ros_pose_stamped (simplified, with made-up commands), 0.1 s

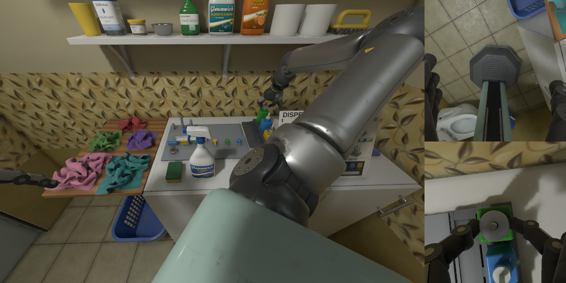R 188 -871 1009, 23 -45 -86, -88 -48 1, 30, tips 0 -25 145, 23 90 139, 0 22 146, -23 88 141. L 484 30 1132, 0 0 -100, 0 -100 0, 126, tips 0 76 145, 23 -74 147, 0 -74 147, -23 -74 147. Base. Head -61 42. Camera 93 -75 1407, 36 -64 -68, -87 -49 0
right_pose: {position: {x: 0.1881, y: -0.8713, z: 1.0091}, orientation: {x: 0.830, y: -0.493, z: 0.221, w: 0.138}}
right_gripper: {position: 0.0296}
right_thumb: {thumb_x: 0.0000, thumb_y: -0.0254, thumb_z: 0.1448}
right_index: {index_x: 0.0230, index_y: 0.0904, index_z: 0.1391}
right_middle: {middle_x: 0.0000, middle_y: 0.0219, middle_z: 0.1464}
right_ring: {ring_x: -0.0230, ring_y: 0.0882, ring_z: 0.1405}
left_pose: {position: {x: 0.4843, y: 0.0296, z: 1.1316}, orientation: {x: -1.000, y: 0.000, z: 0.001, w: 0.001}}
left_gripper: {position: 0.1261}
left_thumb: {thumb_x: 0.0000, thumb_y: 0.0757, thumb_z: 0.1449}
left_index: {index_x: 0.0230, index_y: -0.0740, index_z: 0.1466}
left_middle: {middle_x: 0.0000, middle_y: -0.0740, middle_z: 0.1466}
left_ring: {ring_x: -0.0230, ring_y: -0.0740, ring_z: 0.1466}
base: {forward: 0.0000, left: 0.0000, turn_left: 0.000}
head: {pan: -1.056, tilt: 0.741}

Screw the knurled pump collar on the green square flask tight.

right_pose: {position: {x: 0.1886, y: -0.8714, z: 1.0079}, orientation: {x: 0.746, y: -0.614, z: 0.194, w: 0.168}}
right_gripper: {position: 0.0147}
right_thumb: {thumb_x: 0.0000, thumb_y: -0.0175, thumb_z: 0.1429}
right_index: {index_x: 0.0230, index_y: 0.0886, index_z: 0.1401}
right_middle: {middle_x: 0.0000, middle_y: 0.0093, middle_z: 0.1427}
right_ring: {ring_x: -0.0230, ring_y: 0.0896, ring_z: 0.1393}
left_pose: {position: {x: 0.4846, y: 0.0289, z: 1.1316}, orientation: {x: -1.000, y: 0.000, z: 0.000, w: 0.001}}
base: {forward: -0.0001, left: 0.0000, turn_left: 0.000}
